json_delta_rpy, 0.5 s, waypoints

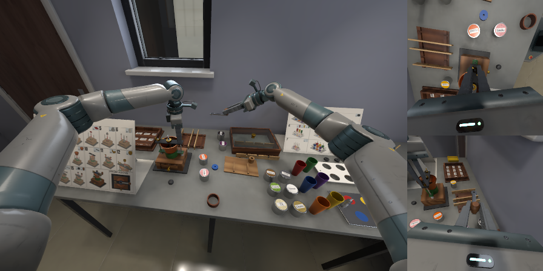R 854 -51 270, 32 75 -57, 92 -39 0, 27. L 671 187 185, 0 0 -100, -96 -27 0, 13. Base. Camera 143 9 639, 78 8 -62, 10 -100 0

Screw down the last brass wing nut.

{"right": {"position": {"x": 0.2, "y": -0.5, "z": -0.2}, "rotation": {"roll": 0.0, "pitch": 0.3, "yaw": 0.6}, "grip": 0.00}, "left": {"rotation": {"roll": -0.1, "pitch": 0.0, "yaw": -74.9}, "grip": 0.00}, "base": {"forward": 0.0, "left": -0.1, "turn_left": 0.0}}
